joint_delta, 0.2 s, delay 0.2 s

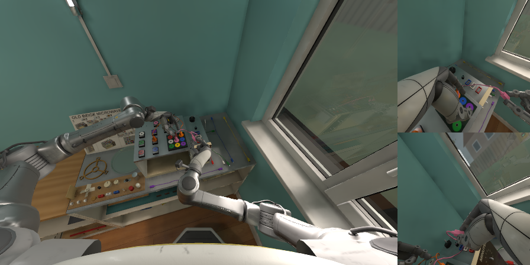R joints 18 10 -70 102 -63 -94 157, 528 17 1123, 90 35 -26, 39 -91 15, 2, tips 16 37 134, 18 60 136, 7 49 69, -11 47 61. L joints 41 55 -48 115 70 -54 56, 594 124 1122, -32 -50 -80, -93 31 18, 22, tips 14 -24 134, 16 -77 135, 7 -47 80, -11 -44 71. Torso joints 940. Base. Head 0 49. Camera 134 2 1635, 66 0 -75, 0 -100 0

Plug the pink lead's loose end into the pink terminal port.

R503494496480478498519498t499509497i501492497m500500499r500500500 L510506516535533429683500t500500500i500500500m500500500r500500500 B500500500 E499500
